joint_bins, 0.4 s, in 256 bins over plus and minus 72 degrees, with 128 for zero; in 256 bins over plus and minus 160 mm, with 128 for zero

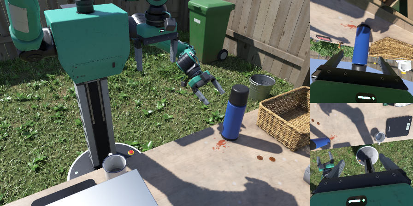R joints 139 -1 -120 76 -35 82 56, 543 90 1324, -1 0 -100, 6 -100 0, 110. L joints -19 54 10 143 13 -73 52, 472 425 1049, 81 24 -54, -27 96 3, 110. Torso joints 718. Camera 1148 -236 1647, -73 38 -57, 47 88 0

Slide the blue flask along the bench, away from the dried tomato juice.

134 123 117 128 140 124 195 255 124 109 114 116 86 151 136 255 129
